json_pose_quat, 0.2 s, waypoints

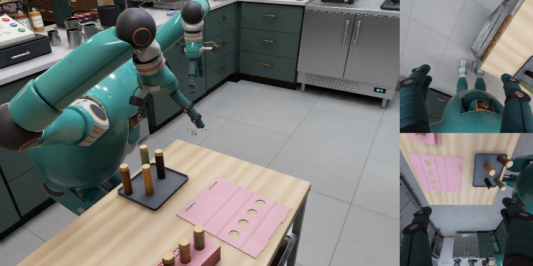R 373 -357 1130, 13 34 -93, -93 36 0, 126, tips 0 -75 146, 12 74 147, -12 74 147. L 365 71 1042, 0 0 -100, 0 -100 0, 126, tips 0 75 145, 12 -74 147, -12 -74 147. Base. Camera 540 -1023 1491, -13 85 -52, 99 13 -3
{"right": {"position": [0.373, -0.357, 1.130], "rotation": [0.151, -0.555, 0.812, 0.103], "gripper": 0.126, "thumb": [0.000, -0.075, 0.146], "index": [0.012, 0.074, 0.147], "middle": [-0.012, 0.074, 0.147]}, "left": {"position": [0.365, 0.071, 1.042], "rotation": [0.001, 1.000, 0.001, 0.000], "gripper": 0.126, "thumb": [0.000, 0.075, 0.145], "index": [0.012, -0.074, 0.147], "middle": [-0.012, -0.074, 0.147]}, "base": [0.000, 0.000, 0.000]}

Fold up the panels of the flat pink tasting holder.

{"right": {"position": [0.390, -0.373, 1.119], "rotation": [0.175, -0.644, 0.738, 0.098]}, "left": {"position": [0.365, 0.072, 1.042]}}
